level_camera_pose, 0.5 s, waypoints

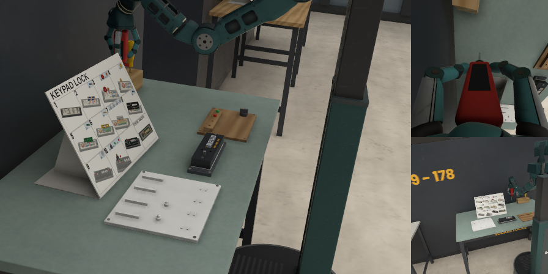R -242 528 1836, 0 100 0, 82 0 -57, 41, tips 0 -30 151, 26 15 151, -23 13 151. Base. Camera 744, 4 40 91, 100 -9 0
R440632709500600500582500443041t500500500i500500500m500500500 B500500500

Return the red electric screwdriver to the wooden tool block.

R435628754499600498572499430026t501532483i466468471m523484486
